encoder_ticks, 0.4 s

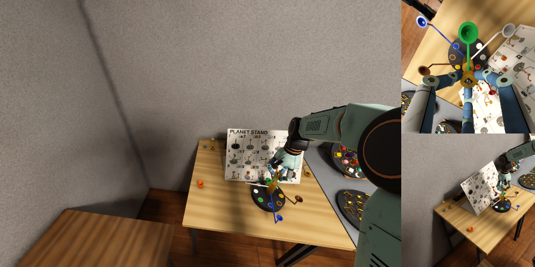R joints 9 24 95 2 53 -20, 501 -74 194, 1 0 -100, 98 18 1, 27, tips 0 -21 146, 19 11 146, -19 11 146. Torso joints 288. Base. Camera 58 221 733, 79 10 -61, 12 -99 0
2145,2316,3133,2068,2655,1823,27,0,-21,146,19,11,146,-19,11,146,288,0,0,2048

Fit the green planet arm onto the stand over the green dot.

2143,2324,3140,2068,2640,1824,12,0,-13,143,8,5,141,-8,5,141,288,0,0,2048
